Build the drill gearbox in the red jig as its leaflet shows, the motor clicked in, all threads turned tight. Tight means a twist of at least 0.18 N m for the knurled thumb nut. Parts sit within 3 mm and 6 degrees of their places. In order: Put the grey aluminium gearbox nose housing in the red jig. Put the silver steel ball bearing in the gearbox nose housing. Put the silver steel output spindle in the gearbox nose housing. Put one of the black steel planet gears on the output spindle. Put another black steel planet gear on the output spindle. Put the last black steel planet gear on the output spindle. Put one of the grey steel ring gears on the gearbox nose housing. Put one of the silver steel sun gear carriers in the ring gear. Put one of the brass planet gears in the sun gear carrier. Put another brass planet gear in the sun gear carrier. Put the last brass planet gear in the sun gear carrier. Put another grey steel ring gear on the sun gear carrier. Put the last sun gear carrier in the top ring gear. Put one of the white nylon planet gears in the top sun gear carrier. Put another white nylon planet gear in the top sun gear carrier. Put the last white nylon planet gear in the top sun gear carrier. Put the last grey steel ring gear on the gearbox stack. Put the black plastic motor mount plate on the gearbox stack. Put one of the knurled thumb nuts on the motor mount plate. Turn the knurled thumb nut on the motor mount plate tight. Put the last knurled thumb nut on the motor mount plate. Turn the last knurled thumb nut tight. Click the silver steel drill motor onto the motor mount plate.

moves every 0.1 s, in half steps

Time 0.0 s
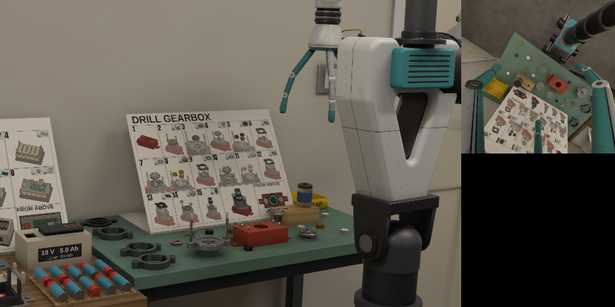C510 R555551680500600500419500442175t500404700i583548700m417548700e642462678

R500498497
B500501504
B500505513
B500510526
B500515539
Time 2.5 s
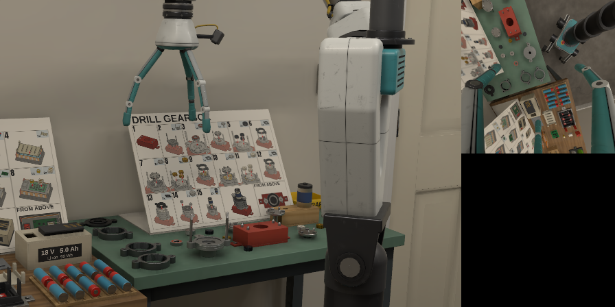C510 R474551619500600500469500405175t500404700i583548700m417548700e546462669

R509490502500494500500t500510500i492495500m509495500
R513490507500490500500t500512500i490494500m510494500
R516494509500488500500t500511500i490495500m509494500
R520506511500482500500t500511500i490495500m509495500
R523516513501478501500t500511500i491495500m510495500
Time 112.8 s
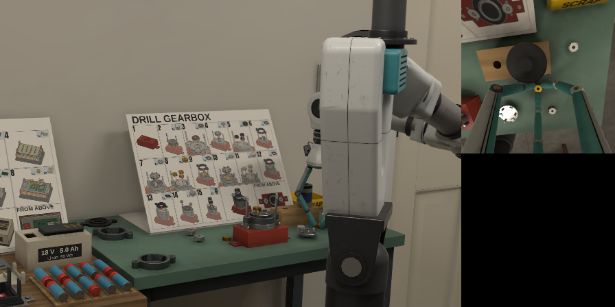C510 R560622697500600500599501490014t500487699i512506699m488507699e635557648

R499492499i495498499
R498468496501502499500
R495438493501504499500t500503499
R485406484500510500500
R473388473500518500500
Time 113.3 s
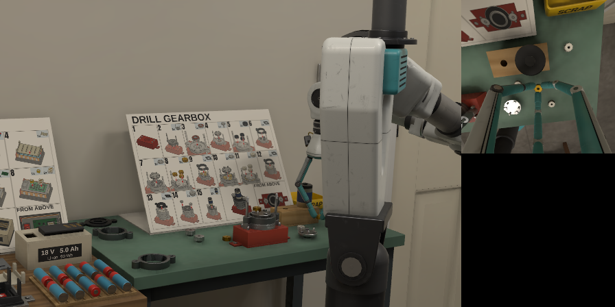C510 R559614696500600501599500488014t500487699i512507699m488506699e635555649

R457390458500528500500
R445406444500536500500
R437428436499542499500
R435448432499544499500
R434464433500546500500
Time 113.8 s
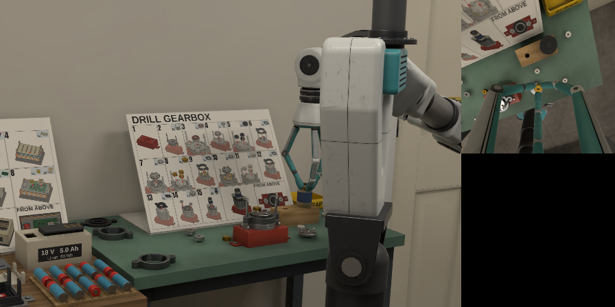C510 R548595685500600501593500462014t500487699i512507699m488507699e627553659

R435476432500546500500
R434482433499546501500e462464547
R434486430499546501500e462450550
R432488432499546501500e458450551
R434492430499546501500e450458549
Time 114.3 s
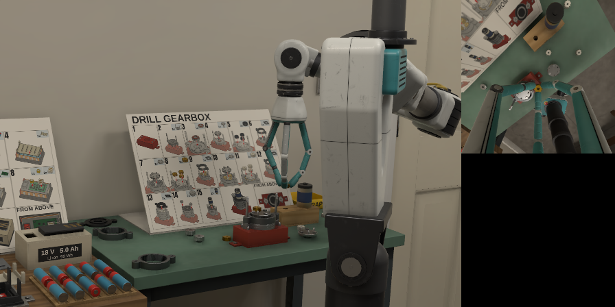C510 R533592671500600501575501434014t500487699i512507699m488506699e618546670

R437492433499544501500
R442494439499540501500i495496498
R457500452499530501500
R470506467499522501500
R487510482e492500503
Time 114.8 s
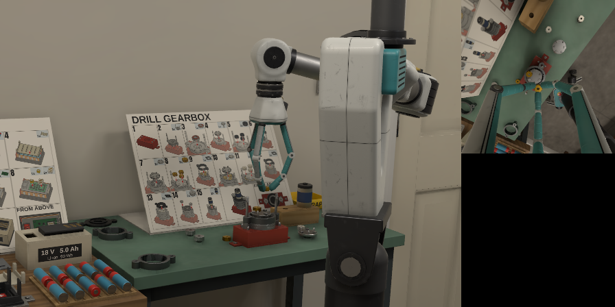C510 R522591659500600501555501416014t500487699i512506699m488506699e606537679

R494510492e498512496
hold
R500502497
hold
hold
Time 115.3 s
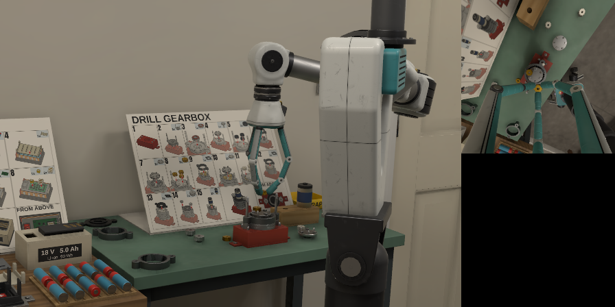C510 R521593659500600500553500415014t500487699i512506699m488506699e606538679

hold
hold
hold
Ri494498498m504498499
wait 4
R503498497
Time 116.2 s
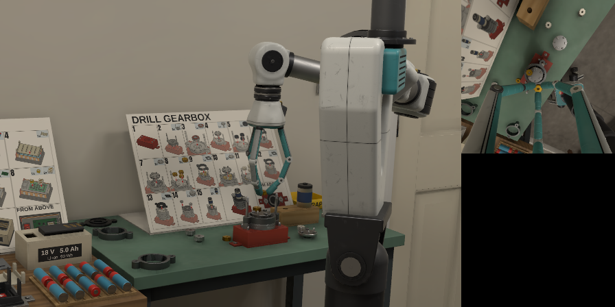C510 R521593659500600500553501415014t500487699i511507699m488507699e606538679

hold
hold
hold
R513514509
R523530522
R528542526
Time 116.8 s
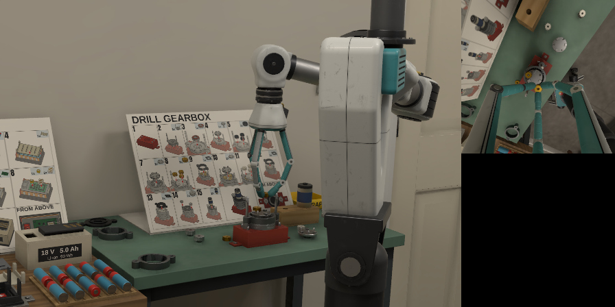C510 R523596660500600500553500415014t500487699i511507699m488507699e608540677

R523540522
R513532512
R506522505
R501514499
R500510497
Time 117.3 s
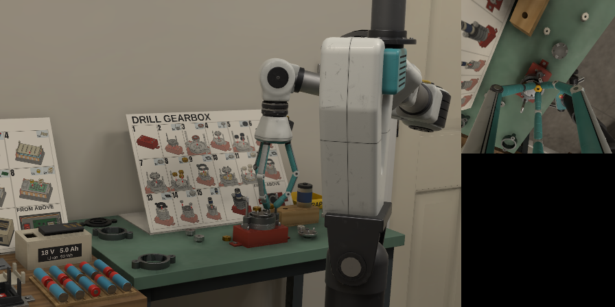C510 R526603664500600500553500415014t500487699i511507699m488507699e613545673

R500508497
R500506497
Ri496497498m505497498
hold
hold
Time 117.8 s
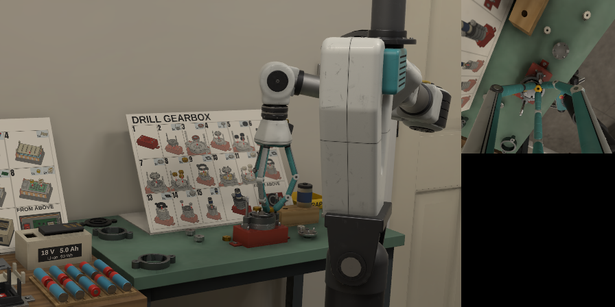C510 R526604664500600500553501415014t500487699i512506699m488506699e613545673

Rt500502499i496498499m503498499
Rt500501500i499499500m501499500
Rt500499500i500501500m499500500
Rt500499500i501501500m499501500
Rt500498500i502501500m498501500
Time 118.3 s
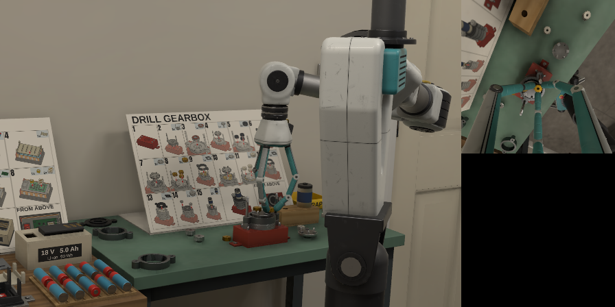C510 R526604664500600500553501415016t500486699i512507699m487507699e613545673

Rt500497500i502501500m498502500
Rt500497500i502501500m497502500
hold
hold
R503496497
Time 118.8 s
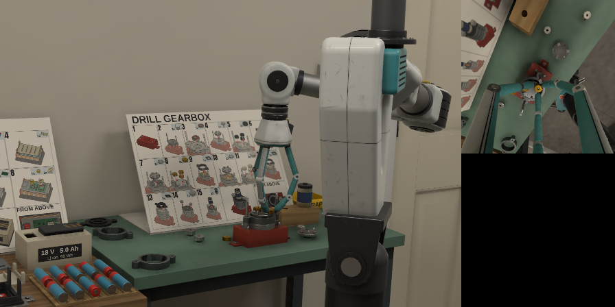C510 R526604664500600500553501415022t500483699i515508699m484509699e613545673

R501490499
R500470497i501501500
R496446496500496500500t500499500
R481430496499486499500i501501500
R467426497497476497500
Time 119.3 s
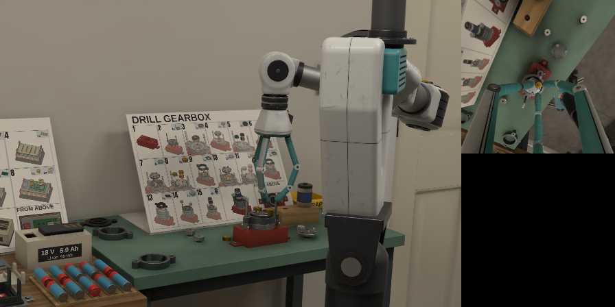C510 R525597663500600500555500417024t500482699i516509700m484509699e611543675

R455444499496466496500
R448468498494462497500
R445488498494458497500
R445500498493458499500
R445506498493458499500
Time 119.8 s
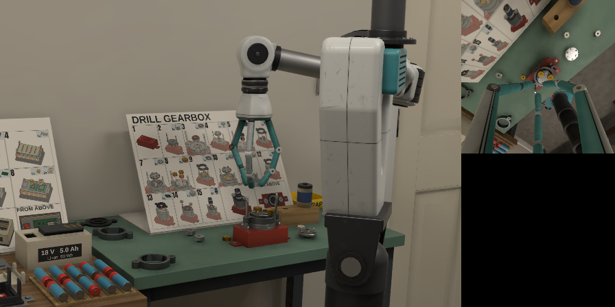C510 R514590663503600497576496435024t500482699i516509700m484509699e598531683

R446514496493458499500
R448536498493460499500
R450560498492462500500
R462584497493470502500
R474594498496480502500
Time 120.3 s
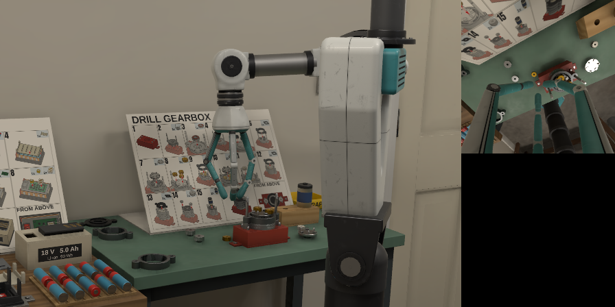C510 R503600663506599492591491460024t500482699i516509700m484509699e585518688

R489584498
R497562497500496503500
R501538499
R501522499
hold
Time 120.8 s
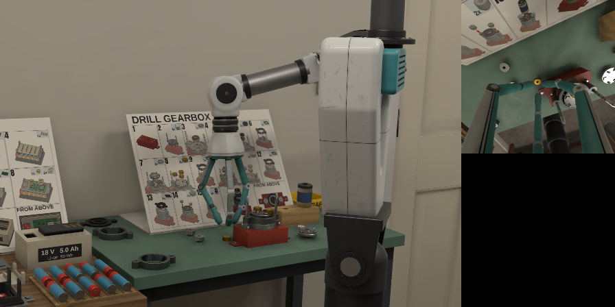C510 R502613663505599491593492464024t500482699i516509700m484509699e581516689

R500502497
hold
hold
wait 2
R501516496
R503532497
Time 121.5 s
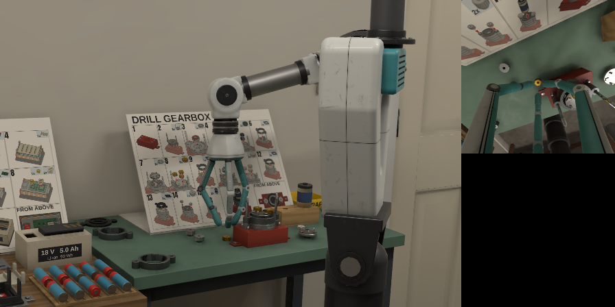C510 R502614663505599491593492464024t500482699i516509700m484509699e581516689

R503540497e482488499
R501534499
R500522497500500500500
R501514496
hold
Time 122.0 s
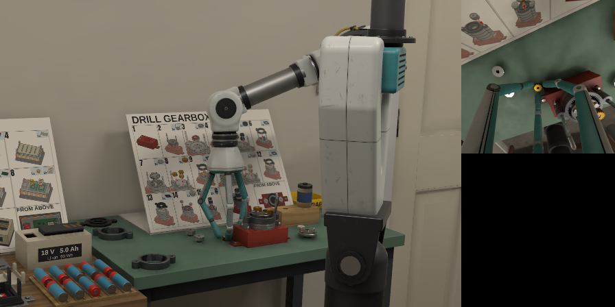C510 R502622663506599491593492464024t500482699i516509700m484509699e577513689

hold
hold
Rt500504500i496498500m503498500
hold
Ri496498500m503498500
R501498499i498499499
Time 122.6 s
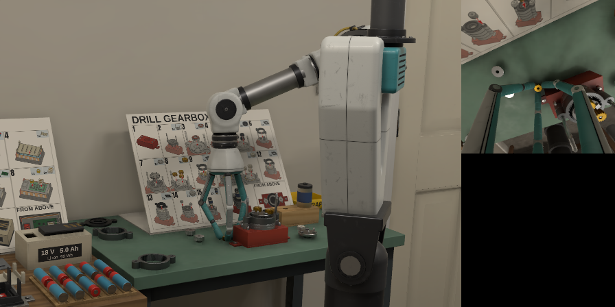C510 R502622663505599491593492464017t500485699i512507700m487507699e577513689

Rt500503499i495497498m505498499
hold
Rt500503499
Rm503498499
hold
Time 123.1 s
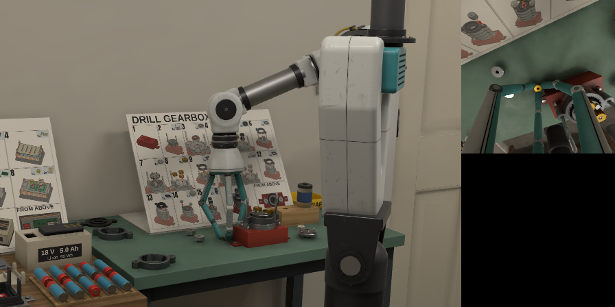C510 R502622663506599491593492464014t500486699i511507699m488507699e577513689

hold
hold
hold
R501490496
R501482496
R503460497
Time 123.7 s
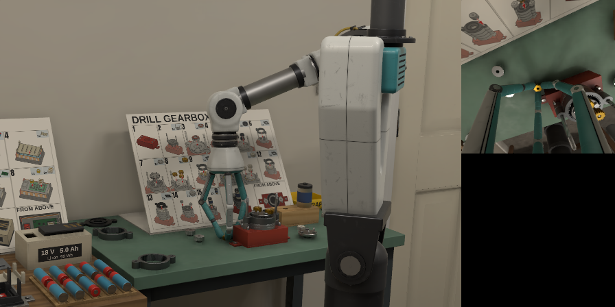C510 R502621663506599491593491464014t500486699i511506699m488507699e577513689

R501432499
R506404497500506500500
R511380494501510499500
R521382492501520499500
R531396490501530499500e555566485
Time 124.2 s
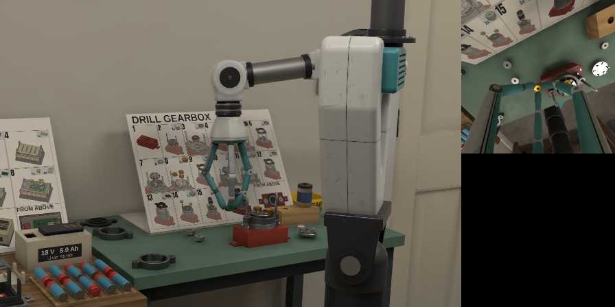C510 R503601663505599491591492459014t500486699i511506699m488507699e586518688

R541426491500540500500e556580481
R545456490500544500500e554586477
R545476490501546499500e550580475
R545484490501546499500e544572473
R545486490500546497500e543568471
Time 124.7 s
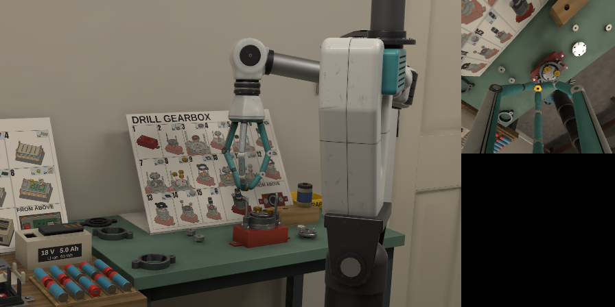C510 R512591661501600491573493433014t500486699i511506699m488507699e597535683

R543488488499544499500e543562469
R538494491499540499500e540544472
R529504492500530500500e536524476
R517510494500518500500
R508512494501508499500
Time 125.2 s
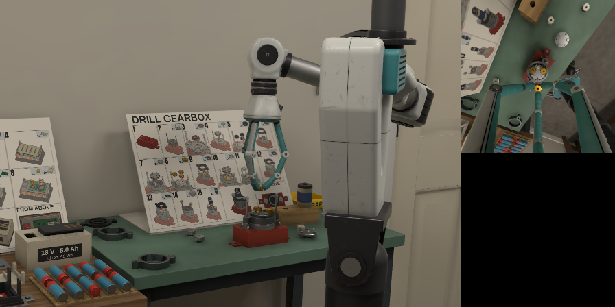C510 R519591660499599490553492416014t500486699i511506699m488507699e605543678

R503510497
hold
hold
hold
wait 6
R498518496
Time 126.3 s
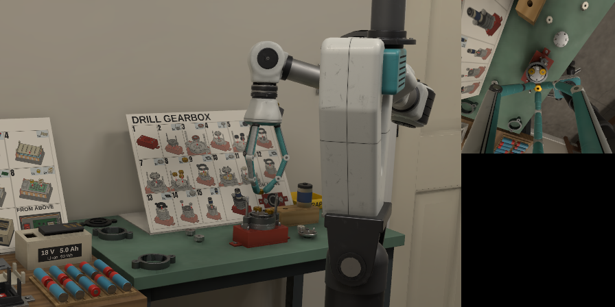C510 R520593660499600490552492415014t500486699i511506699m488507699e605543678

R497536494499500501500
R497546494
R498540496
R500528497
R501518496
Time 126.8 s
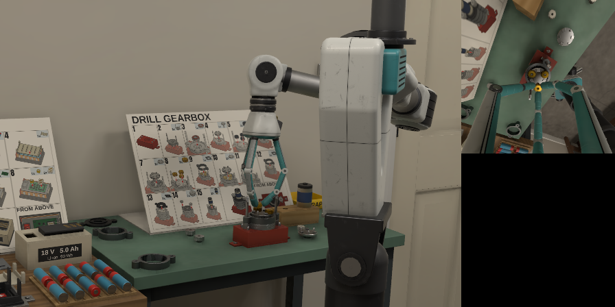C510 R519601659499599489552491415014t500486699i511506699m488507699e606545677

R501510496
R500508497i495498499m503497499
R501508499
R501506499
hold
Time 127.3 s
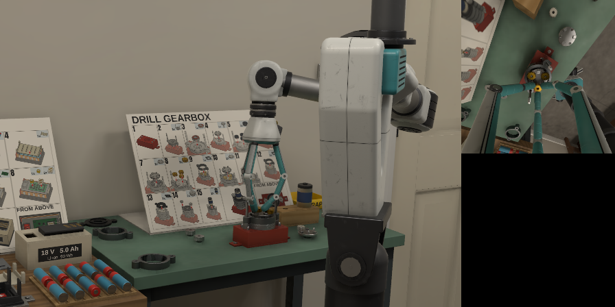C510 R519603660499599489552491415014t500486699i510507699m487506699e607546676

R501500499
hold
hold
hold
R501496496t500501500i499499499m502499499
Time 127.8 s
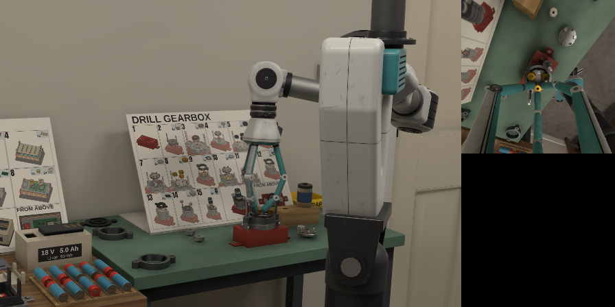C510 R519604660499599489552491415014t500486699i510507699m487506699e607546676

R501494496t500501500i500500501m501500500
Rt500499500i501501500m499501500
Rt500498500i501501500m498501500
R500494497t500497500i502501499m498501500
R498492496t500495500i506503500m496502500
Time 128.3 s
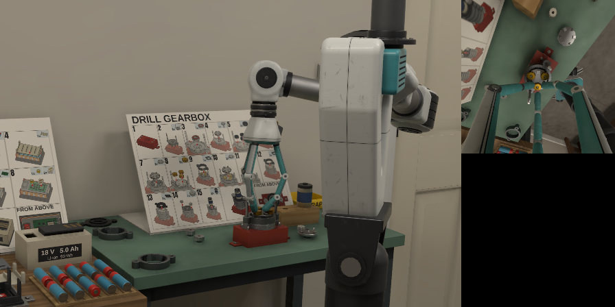C510 R519603660499599489552491415018t500484699i512508699m486507699e607546676

R488482486t500490500i510505500m492505500
R474474476503500500500t500485500i514507500m488508500
R446480453t500482500i515508500m485510500
R421492435506500500500t500482500i516509500m484510500
R409502424506500500500t500487500i513507500m487508500
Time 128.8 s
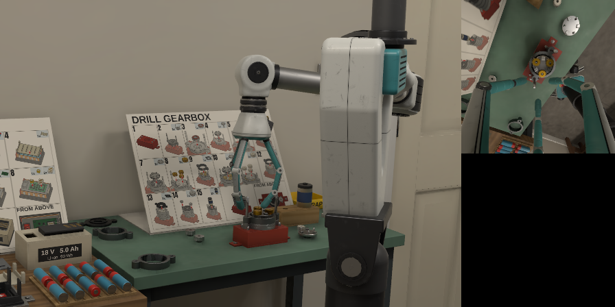C510 R511600653499600491552493415061t500461699i531518699m468518699e597534683

R411508423506502500500i508505500e349310543
R411512420504502501500m497502500e332330516
R406516416503502500500e319368496
R400518413501500501500e318402479
R399518412503500503500e320422462
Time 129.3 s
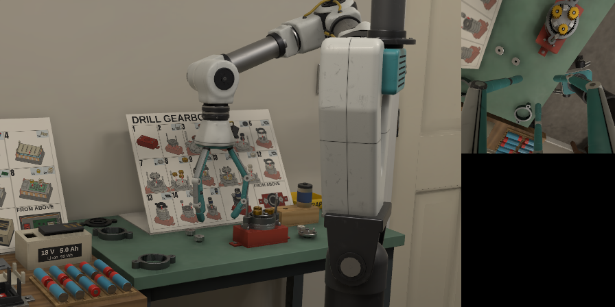C510 R492603637501600496551496414078t500455699i539523699m461523699e558496687

R402520412503500503500e330442449
R403520413504500501500e339460441
R406520416504500501500e355484439
R412522421e374494438
R434524439501500501500e408506453
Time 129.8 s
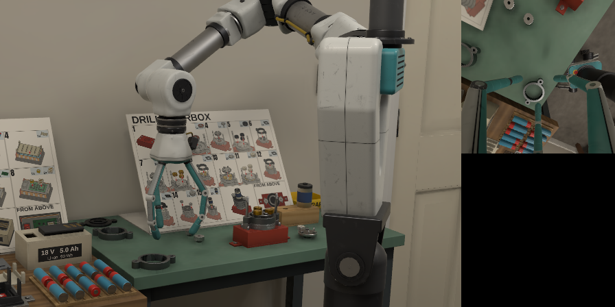C510 R470608620501600500551499414078t500455699i539523699m461523699e522487674

R459526459501500501500e441514470
R481524480
R494518492
R501510496
hold
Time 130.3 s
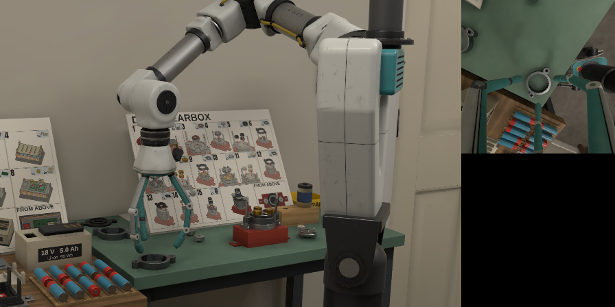C510 R465613615500600500551500414078t500455699i539523699m461523699e513489669

hold
hold
hold
R501516499
R501532499
R503540497
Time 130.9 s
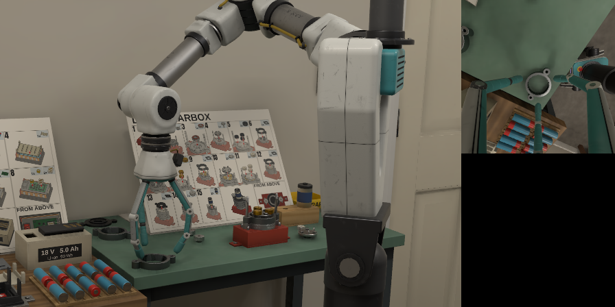C510 R465617615500600500551500414078t500455699i539523699m461523699e512490669

R501536499
R501524499
R501516499
hold
R501502496
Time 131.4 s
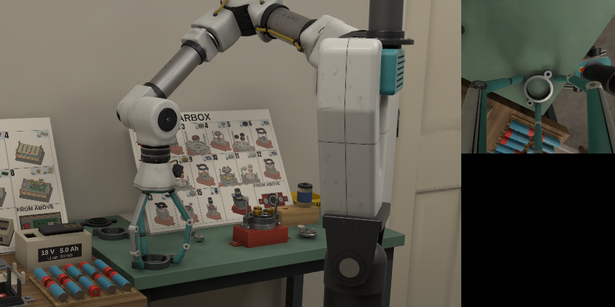C510 R465621615500600500551500414078t500455699i539523699m461523699e509493668

hold
hold
Rt500505500i495497500m505497500
Rt500511500i491494500m509495500
Rt500506500i492495499m508496499
Rt500500501i499500500m501500500
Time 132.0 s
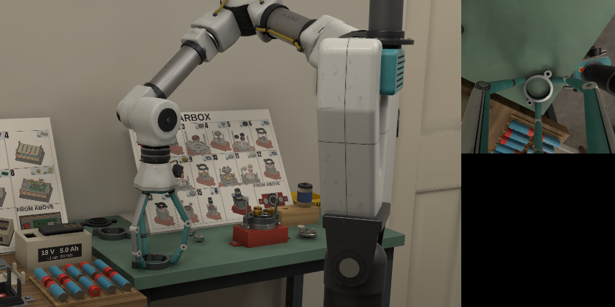C510 R465621615500600500551500414064t500461699i533519699m467519699e509493668

Rt500505499i493496499m507496499
Rt500516497i481489496m519489496
Rt500525494i469482491m531482491
Rt500525494i468482490m532481490
hold
R501496499
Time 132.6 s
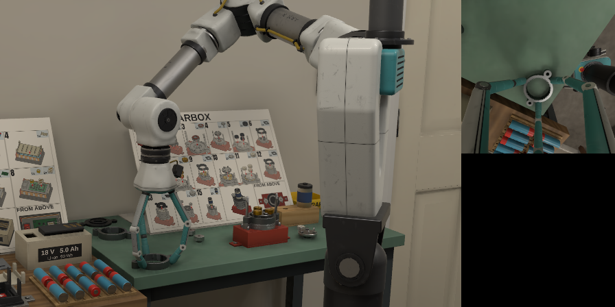C510 R465621615500600500551500414059t500464699i531518699m469519699e509493668

R507482501
R513458507
R532436521
R555422540e600472551
R577422558
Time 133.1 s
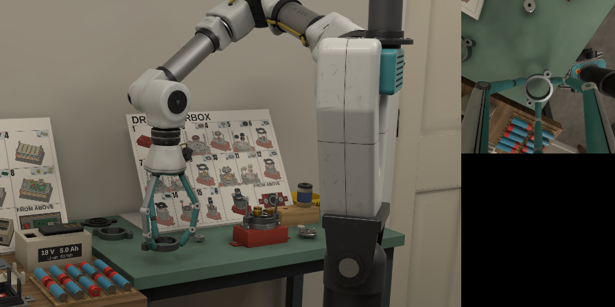C510 R471611620500600500551500414059t500464699i531518699m469519699e518488672

R589428569
R593436573
R596442573
R598446574e682550548
R599450575
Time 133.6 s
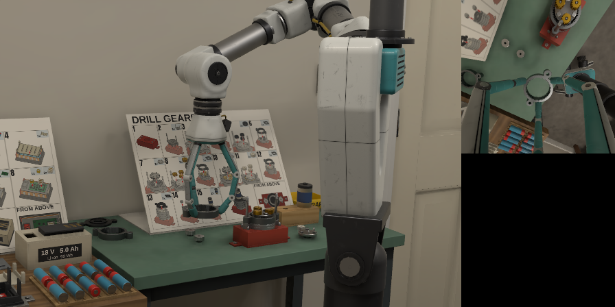C510 R491598637499600500551500414059t500464699i531518699m469519699e553489685

R596454573
R592456569
R586458563501498499500
R586460563e630724471
R584464562e603700454
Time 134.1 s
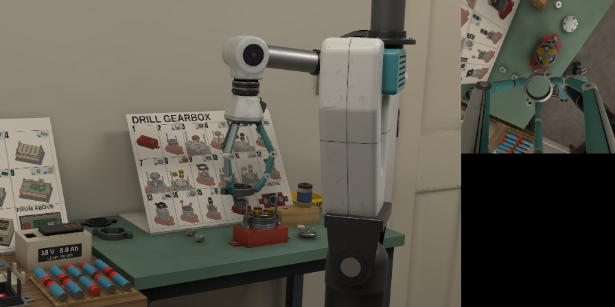C510 R510589652498600499553500415059t500464699i531518699m469519699e590525687

R573476554e580630454
R554488539e557568465
R531500520e535524480
R513506509e521504489
hold
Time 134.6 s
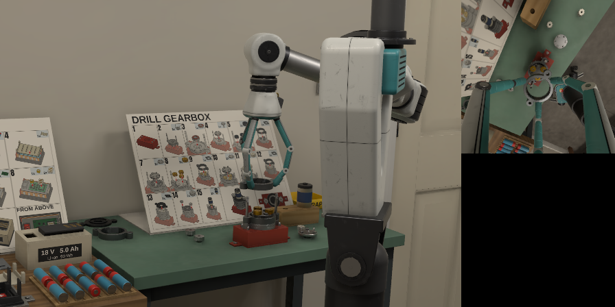C510 R519589658500600500552500415059t500464699i531518699m469519699e601541680

hold
hold
Ri468483490
hold
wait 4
R509502511t500523495m532480489e517512488
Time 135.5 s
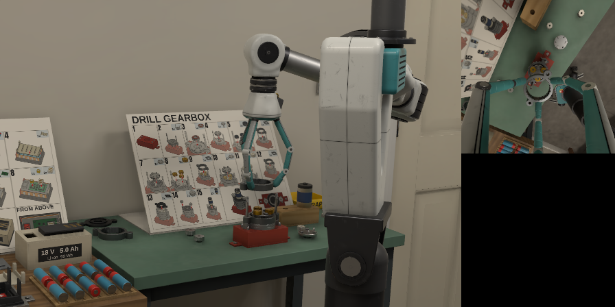C510 R519589659500600500552500415059t500465698i531518699m468519699e601540680

R515508525e532512483
R518514528
R514516521500498500500
R506514508
R501510501
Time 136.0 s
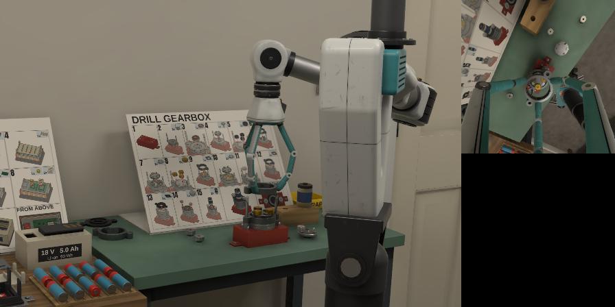C510 R521592664500600500553500415059t500464699i530518699m468519699e606542678

R500508497
R501508496
R501508496
R501506496
hold
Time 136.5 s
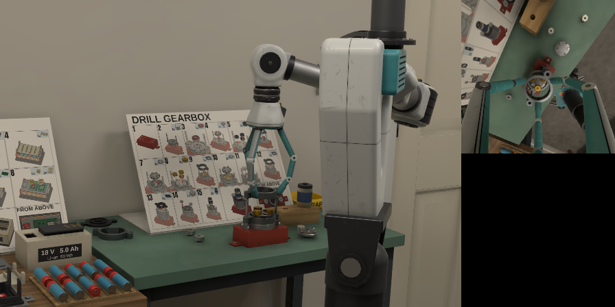C510 R521595664500600500553500415059t500464699i530518699m468519699e606543677

R501500499
hold
hold
hold
R500510497
R500522497
